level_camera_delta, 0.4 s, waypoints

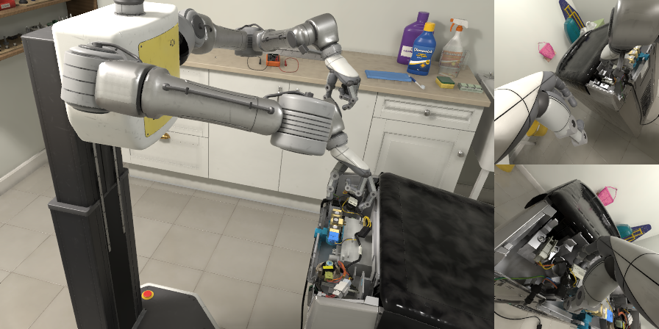R 297 640 915, -15 95 -26, 93 4 -36, 70, tips 12 8 134, 26 94 136, 7 93 136, -11 43 71. L 297 482 1171, 0 100 0, -71 0 70, 16, tips 16 -28 122, 17 -73 124, 7 -47 80, -11 -44 71. Base. Camera 700, 3 51 86, 100 -5 0

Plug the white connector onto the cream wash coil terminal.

R503499499500503502478t502512500i500487500m500486500r500500501 L500500500500500500501t501500500i500500500m500500500r500500501
